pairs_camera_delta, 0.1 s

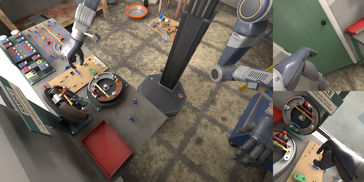R -303 -133 656, -10 55 83, -69 56 -45, 11, tips 15 27 125, 15 64 126, 6 43 74, -10 40 66, -22 39 60. L 358 185 449, -19 66 72, 55 -53 64, 96, tips 15 12 123, 21 -106 124, 4 -106 125, -13 -107 122, -28 -104 102. Base. Camera 640, 2 -48 -88

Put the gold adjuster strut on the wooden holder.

R: position x=+19 y=+13 z=-8 rotation rx=-2.3 ry=-1.9 rz=+1.0 grip=-5 thumb thumb_x=+0 thumb_y=+4 thumb_z=+0 index index_x=+0 index_y=-3 index_z=+0 middle middle_x=+0 middle_y=+0 middle_z=+0 ring ring_x=+0 ring_y=+0 ring_z=+0 little little_x=+0 little_y=+0 little_z=+0 | L: position x=+0 y=+0 z=+0
